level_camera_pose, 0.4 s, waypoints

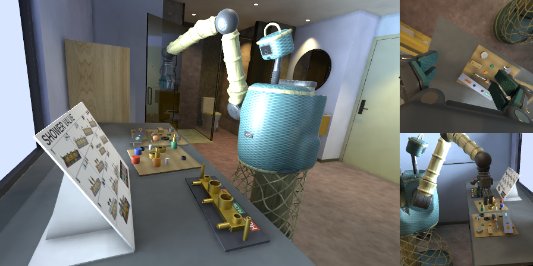R -229 69 1425, 0 100 0, 56 0 -83, 112. Base. Camera 364, 2 25 97, 100 -9 0
R443517606500600500556500417112 B500500500

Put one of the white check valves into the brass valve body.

B500500612
